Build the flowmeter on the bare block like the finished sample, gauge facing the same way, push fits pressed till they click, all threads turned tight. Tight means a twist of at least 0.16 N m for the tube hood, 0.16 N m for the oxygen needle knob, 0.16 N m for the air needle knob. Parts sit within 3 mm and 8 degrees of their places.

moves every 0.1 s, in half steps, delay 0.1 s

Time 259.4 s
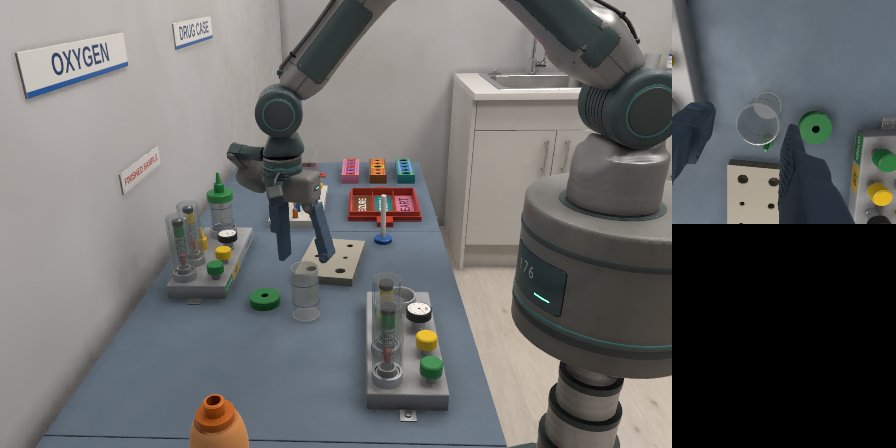C523 R476610466500600500407500537065e545479472

R506544499
R505538498500500500495
R505520498
R508506499
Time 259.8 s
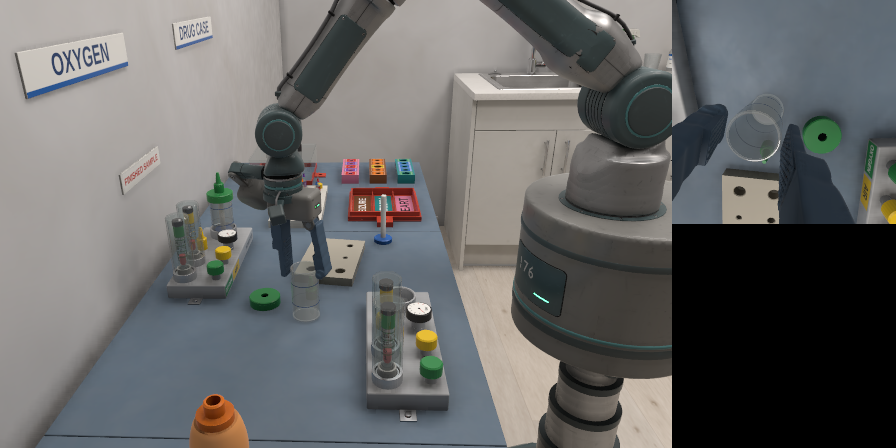C523 R477618466501600500407501537054e541484471

hold
hold
hold
R502498499500500500491
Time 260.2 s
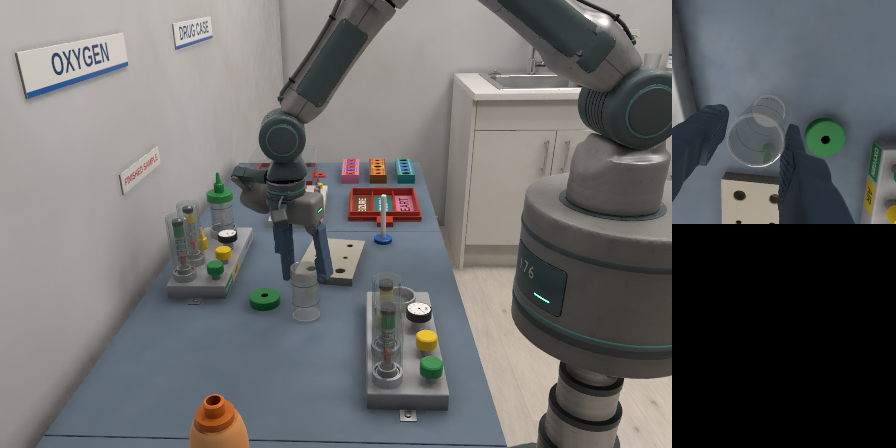C523 R477619466501600500407501537054e541484471

hold
hold
hold
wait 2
R506472499
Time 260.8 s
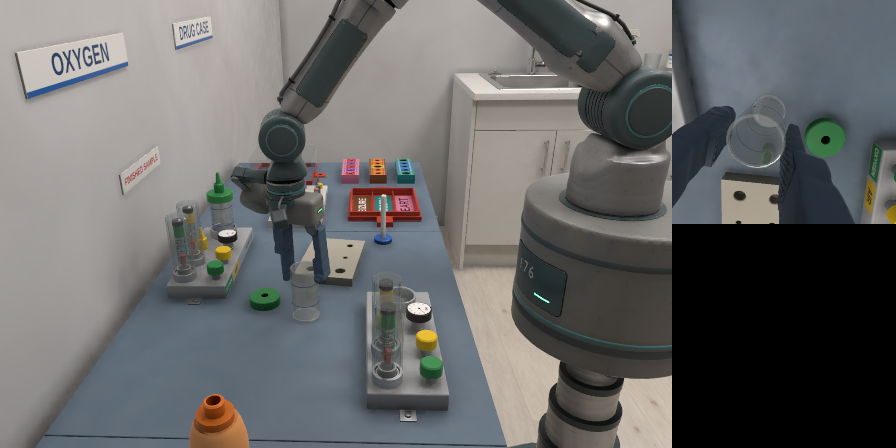C523 R477619466501600500407501537048e541484471

R514446498500498500500
R535432496500494500500
R556436493500490500500
R576448489500484500500
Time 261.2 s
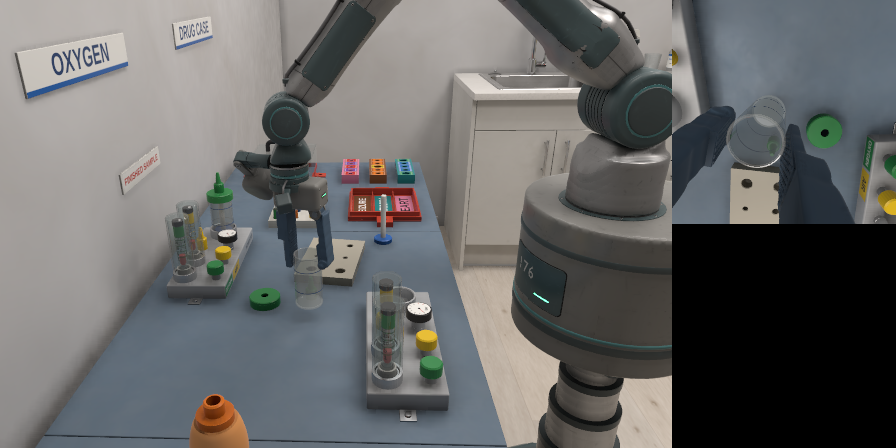C523 R480611466500600500406501535048e547478471

R590462487500482500500
R599474487501480497500
R602482488501480497500
R597490488499482498500
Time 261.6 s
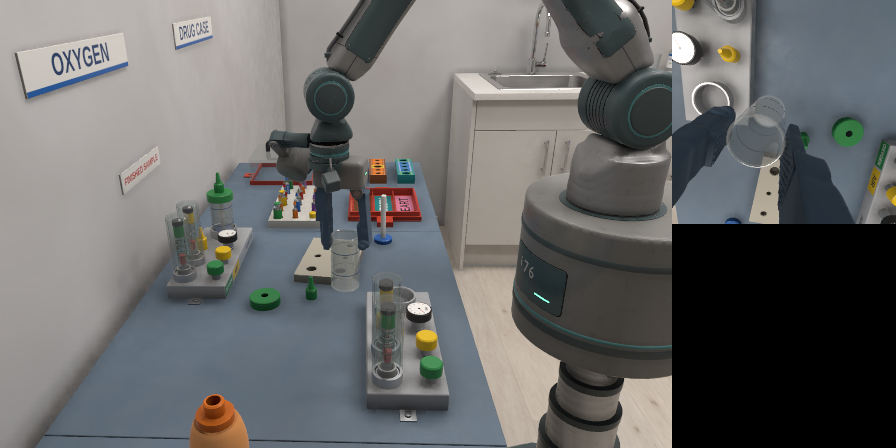C523 R498603463500600500403500523048e560466470

R589496489499484498500
R567506493499488498500
R543512494499490498500
R521510497
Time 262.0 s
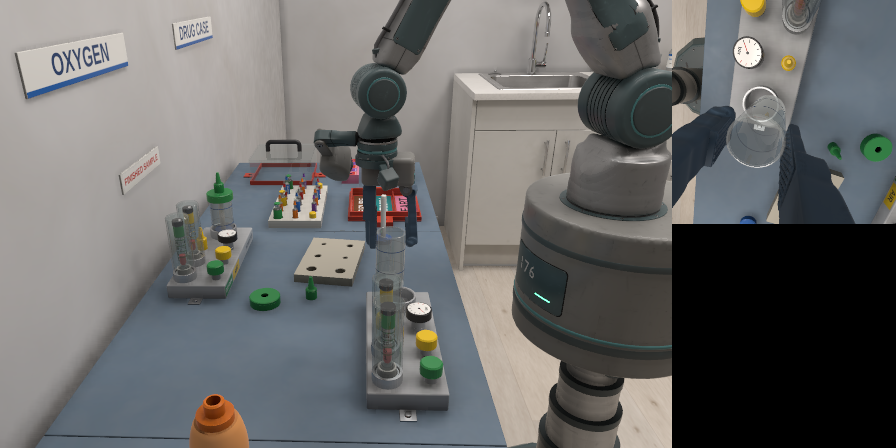C523 R516602461500600500401500511048e569460469

hold
hold
hold
R502498499
R504504498
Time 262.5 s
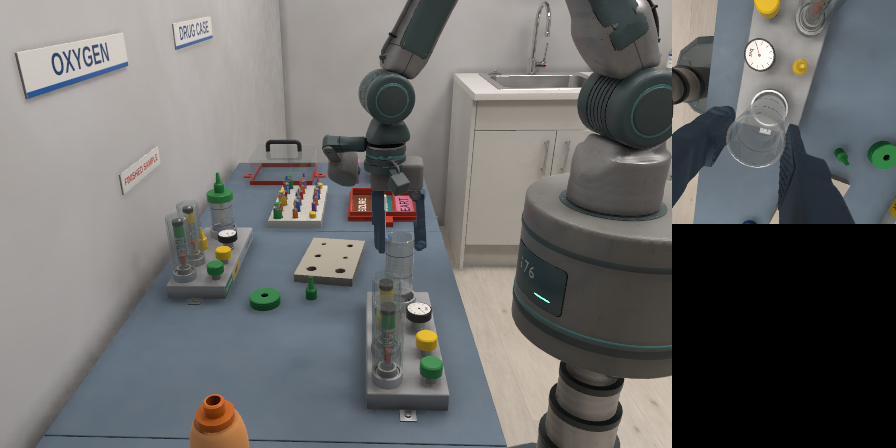C523 R518604461501600500400501509048e569460469

R504508498
R504510500
R504510500
R504510500
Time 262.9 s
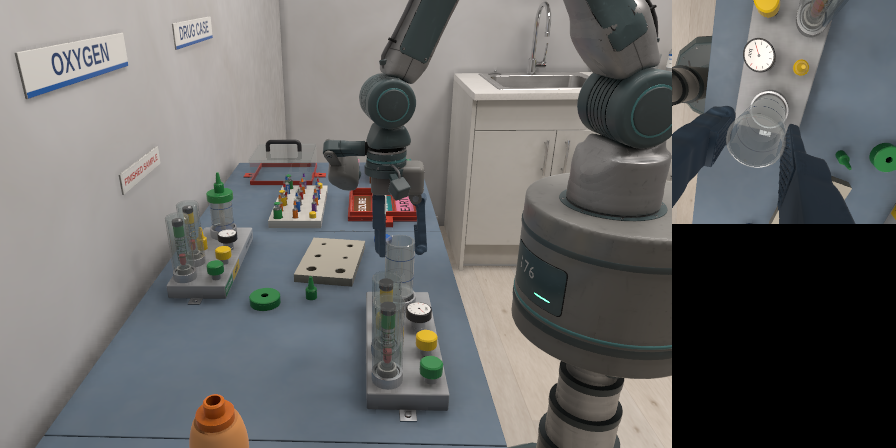C523 R519606460501600500400501509048e568461469

R502510499
R502508499
R502508499
R503510501
